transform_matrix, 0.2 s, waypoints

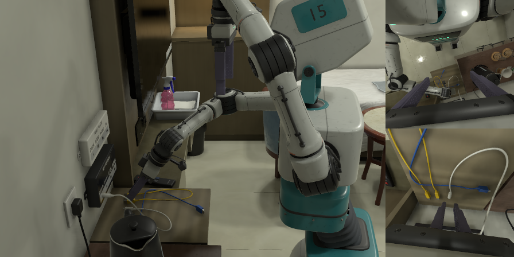R 639 -16 73, 57 6 -82, -10 99 0, 24. L 304 28 509, 0 0 -100, 0 100 0, 128. Base. Camera 108 1191 909, 22 -88 -42, -97 -23 -4
right matrix: -0.814 -0.102 0.572 0.639 -0.082 0.995 0.061 -0.016 -0.575 0.003 -0.818 0.073; gripper: 0.024
left matrix: -1.000 -0.001 -0.001 0.304 -0.001 1.000 -0.002 0.028 0.001 -0.002 -1.000 0.509; gripper: 0.128
base: 0.000 0.000 0.000

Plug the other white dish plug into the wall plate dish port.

right matrix: -0.815 -0.096 0.572 0.639 -0.078 0.995 0.056 -0.017 -0.575 0.001 -0.818 0.066
left matrix: -1.000 -0.001 0.000 0.304 -0.001 1.000 -0.001 0.029 0.000 -0.001 -1.000 0.509
